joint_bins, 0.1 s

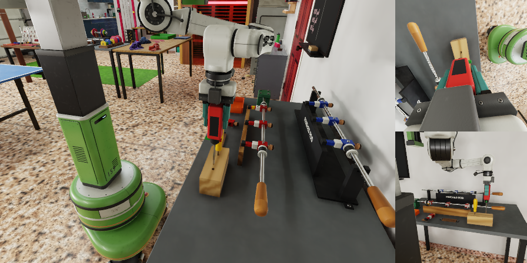R joints -22 78 91 122 -79 -96 -8, 597 -218 1067, 0 -1 -100, -100 3 0, 46. Torso joints 544. Base. Camera 693 -782 1366, -23 83 -50, 96 26 0

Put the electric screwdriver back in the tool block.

128 128 128 128 128 128 128 99 128 128 128 128
